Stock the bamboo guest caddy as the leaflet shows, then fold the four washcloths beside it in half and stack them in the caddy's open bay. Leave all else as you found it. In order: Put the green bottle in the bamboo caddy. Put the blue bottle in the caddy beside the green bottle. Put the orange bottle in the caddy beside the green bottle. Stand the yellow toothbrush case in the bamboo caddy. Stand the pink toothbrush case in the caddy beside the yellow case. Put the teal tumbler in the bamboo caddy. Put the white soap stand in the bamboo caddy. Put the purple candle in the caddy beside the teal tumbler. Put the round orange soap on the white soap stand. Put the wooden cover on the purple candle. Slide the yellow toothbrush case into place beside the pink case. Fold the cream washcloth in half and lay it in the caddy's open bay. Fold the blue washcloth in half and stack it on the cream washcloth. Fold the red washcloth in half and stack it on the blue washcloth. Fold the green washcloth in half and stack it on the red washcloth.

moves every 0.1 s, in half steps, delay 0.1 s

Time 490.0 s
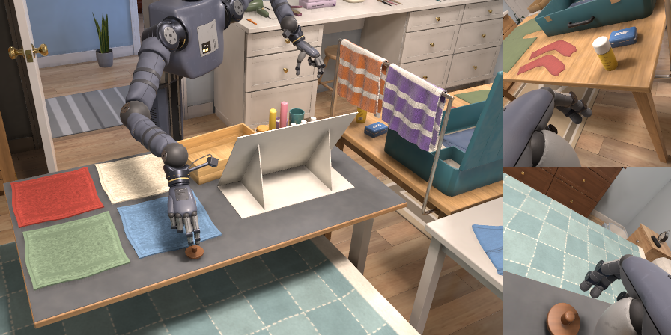C532 R468733536510598486519484403056t515511624i524582625m506582625r490541566l478539559e414693634 L569716790499598482406506534078t515500624i524407626m506407625r490460566l479461559e519636876

R502506498t500504500i499496500m500496500
R501510496502498502500t500511500i499489500m500489500
R503514493506498501500t500506500i499497500m500498500r500500499
R503520491509500503500t500502500i500498500m500498500r500499500
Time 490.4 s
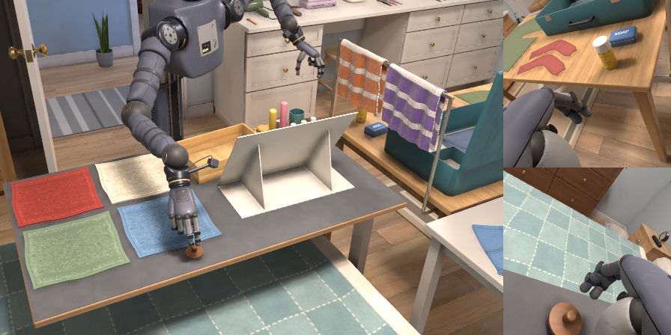C532 R468734536510599487520485403048t515514624i524578625m506578625r490541566l478539559e416693634 L569716790499598482406505534078t515500624i524407626m506407625r490460566l479461559e519636876

R505522493507500503500t500503500i500497500m500496500
R503522493504498501500m500495500
R501522496t500504500m500496500
R500522498502500500500t500506499i500498500m500497499r500501499
